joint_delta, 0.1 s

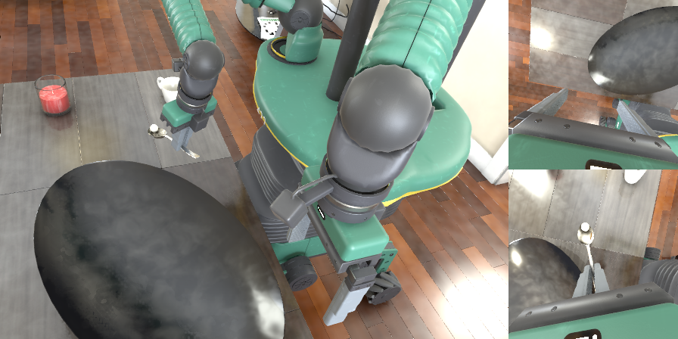R joints 24 69 81 124 -83 86 -20, 383 -48 143, 13 -24 -96, -89 -45 -1, 9. L joints 23 2 -22 111 1 68 -46, 304 441 342, 0 0 -100, 0 -100 0, 110. Torso joints 320. Camera 516 661 797, -30 -64 -71, -94 31 12

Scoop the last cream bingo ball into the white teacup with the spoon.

R577487499538512488530492 L500499500500499501501500
